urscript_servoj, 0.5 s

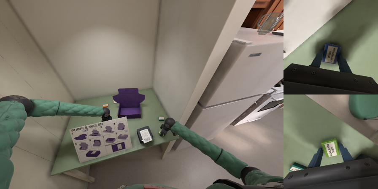R joints 8 41 -39 108 39 -77 -13, 573 -242 15, 10 14 -98, -81 59 0, 53. L joints 76 41 -124 91 76 -51 19, 694 292 14, -5 4 -100, 64 77 0, 45. Torso joints 927. Base. Head -5 41. Camera 147 -7 914, 74 -6 -67, -8 -100 0
servoj([0.1358, 0.7217, -0.6802, 1.8906, 0.6771, -1.3366, -0.2311]) # right
rq_move(133) # right
servoj([1.3195, 0.7200, -2.1605, 1.5839, 1.3222, -0.8893, 0.3267]) # left
rq_move(152) # left
set_torso([0.927])
set_base([0.000, 0.000, 0.0000])
set_head([-0.0795, 0.7204])

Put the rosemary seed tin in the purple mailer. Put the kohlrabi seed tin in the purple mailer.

servoj([0.1347, 0.7228, -0.6800, 1.8939, 0.6737, -1.3351, -0.2294]) # right
rq_move(177) # right
servoj([1.3194, 0.7202, -2.1592, 1.5827, 1.3259, -0.8907, 0.3229]) # left
rq_move(177) # left
set_base([0.000, 0.000, 0.0002])
